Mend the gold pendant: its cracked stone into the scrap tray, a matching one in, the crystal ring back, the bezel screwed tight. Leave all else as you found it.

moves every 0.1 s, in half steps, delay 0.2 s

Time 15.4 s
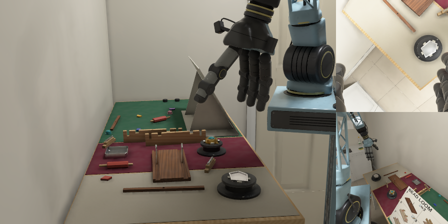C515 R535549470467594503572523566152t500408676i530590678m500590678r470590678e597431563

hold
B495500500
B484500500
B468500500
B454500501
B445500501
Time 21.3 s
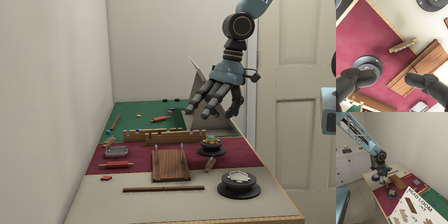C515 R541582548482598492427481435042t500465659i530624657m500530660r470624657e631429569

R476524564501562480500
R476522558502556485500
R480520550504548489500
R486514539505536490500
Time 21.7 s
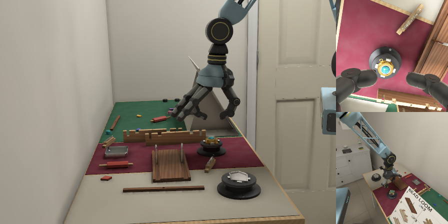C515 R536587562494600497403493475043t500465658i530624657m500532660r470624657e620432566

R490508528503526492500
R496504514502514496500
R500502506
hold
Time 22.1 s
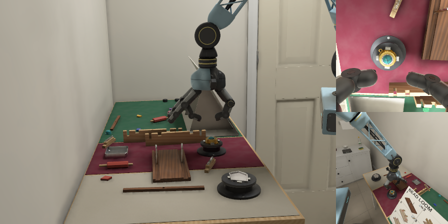C515 R533590569500600500400500499043t500465658i530624657m500532660r470624657e613436563

hold
R504522499t500502500m500498500
R510544499t500503499i500499501m500498499r500499501
R511564498t500505498i500495504m500495498r500495504
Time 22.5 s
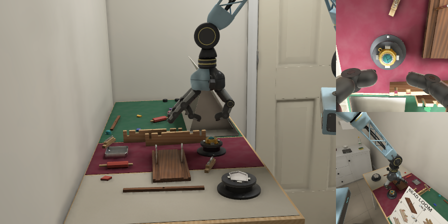C515 R533590569500600500400500500043t500465658i530624657m500532660r470624657e612436563

R511566498t500501500i500501500m500499500r500501500
R510554499
R506536500e478514490
R503516500
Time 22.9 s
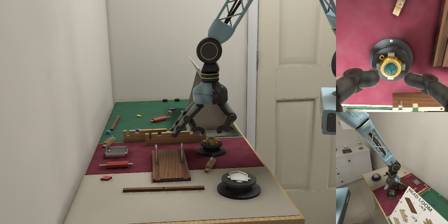C515 R536603569501600500400501499037t500469657i530623658m500529659r470623658e605440562

hold
hold
hold
R500500500t500503500m500497500
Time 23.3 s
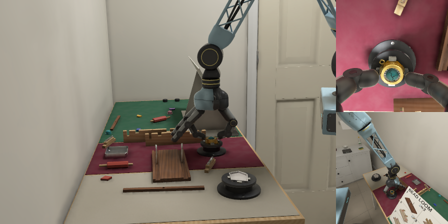C515 R536606569500600500400500500038t500468658i530625657m500530660r470625657e602442560

Rt500505500m500495500
hold
Rt500504500m500495501
Rt500503500m500499501
Rt500500499m500497499
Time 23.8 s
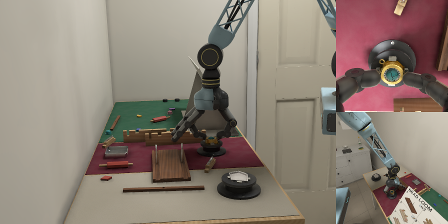C515 R536606569500600500400500500031t500471658i530625657m500526660r470625657e602442560

Rt500501498i500496504m500495497r500496504
Rt500502498i500494505m500493497r500494505
Rt500503499i500494505r500494505
R500500500500496500500t500504499m500493498
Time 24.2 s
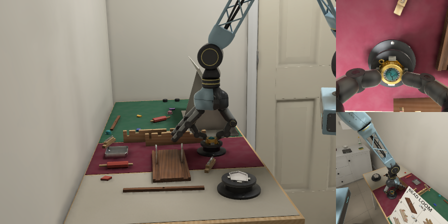C515 R536606569500600500400500500030t500472658i530623658m500525660r470623658e602442560

R500500500500476500500t500505498i500495504m500492497r500495504
R501500502500454500500i500494504m500491497r500494504
R501500502500426500500t500506497i500494504r500494504
R502500499500404500500i500495503m500490496r500495503
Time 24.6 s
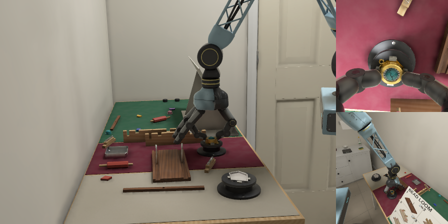C515 R536606569500600500401500489030t500472658i530617664m500525660r470617664e602442561

R502500499500392500500t500506497i500496502m500489495r500496502
R503500500500390500500
R503500500500392500500t500507497i500497502m500487495r500497502
R503500500500392500500t500508497i500497502m500486494r500497502
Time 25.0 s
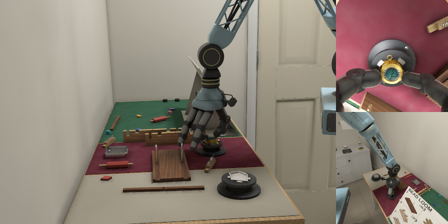C515 R536606569500600500430500429030t500472658i530610668m500525660r470610668e601441568

R503500500500392500500e496500538
R503500500500392500500t500509496i500497502m500485493r500497502
R501500502500392500500i500496502m500484493r500496502
R503500503500392500500
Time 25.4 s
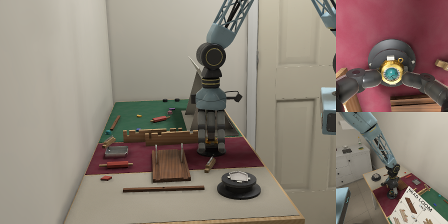C515 R536606569500600500500500400029t500472658i530607670m500525660r470607670e600441577

R503500503500392500500t500510495i500496502m500482492r500496502
R503500503500392500500e494506542
R500502503500392500500t500511495i500497502m500481491r500497502
R500502503500392500500i500496502m500480490r500496502
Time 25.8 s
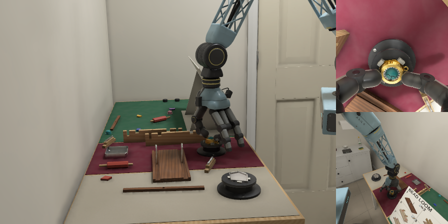C515 R536606569499600500570501429029t500472658i530603672m500525660r470603672e600441586

R500500503500408500500
R500500503500448500500t500512494i500496502m500479489r500496502
R500500503500482500500
Ri500497502r500497502
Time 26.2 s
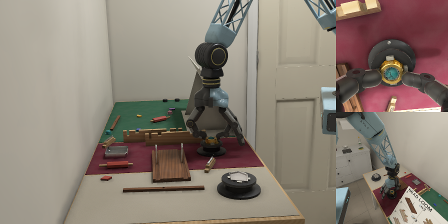C515 R536606569500600500600500491029t500472658i530599674m500525660r470599674e598443595

hold
Rt500508496m500487494
Rt500501499i500501499m500497499r500501499
Rt500499500m500501500
hold
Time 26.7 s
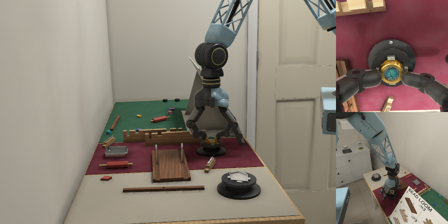C515 R536606569500600500600500494029t500472658i530596676m500525660r470596676e598443596

R498500501t500498500m500502500
hold
R499500498500508500500t500495500m500505500
R500500500500530500500i500512494r500512494
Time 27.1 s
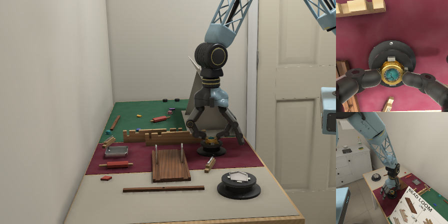C515 R536606569500600500600500493032t500471658i530597675m500526660r470597675e598443596

R500500500500556500500t500497500i500516491r500515491e503496470
R501500502500584500500i500520487r500520487
R500500500500600500500i500516489r500516489
R500500500500606500500i500512491r500512492
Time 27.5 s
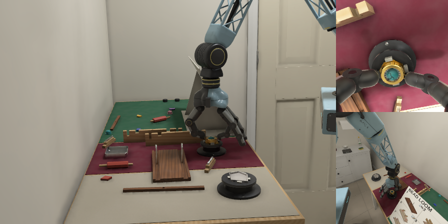C515 R536606569500600500594500466040t500467658i530609668m500530660r470609668e598443593

R500500500500606500500
R500500500500608500500r500503498
R500498500500608500500i500502499e505496454
R500498500500608500500
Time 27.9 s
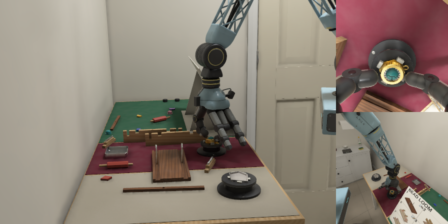C515 R536606569500600500544500410041t500467658i530623658m500531660r470624658e600441585

R500500500500606500500r500502498
R501500502500606500500
R501500502499606498500i500501499
R502500499499606498500i500502498e505502454
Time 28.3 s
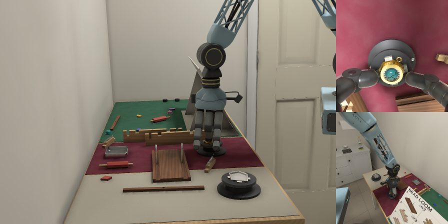C515 R536606569500600500468500405041t500467658i530623658m500531660r470623659e600441576

R500500500500606500500
R499500498500608500500
R500500500500608500500
R501500502500580500500
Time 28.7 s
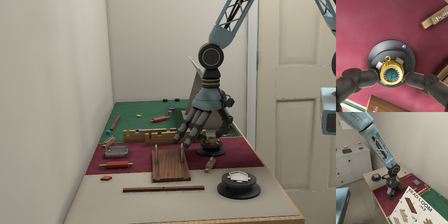C515 R536606569500600500411500455041t500467658i530623659m500531660r470623659e601441567

R500500500502538499500
hold
R498500501500498500500
hold
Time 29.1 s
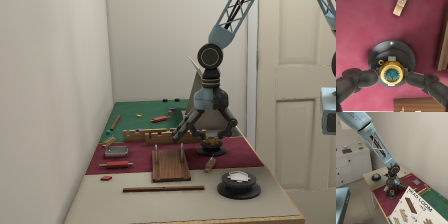C515 R536606569500600500400500501041t500467658i530623659m500531660r470623659e602442561

Rt500501500i500502498m500499500r500502498
Rt500505500m500496500
Rt500506500m500495500
Rm500495500
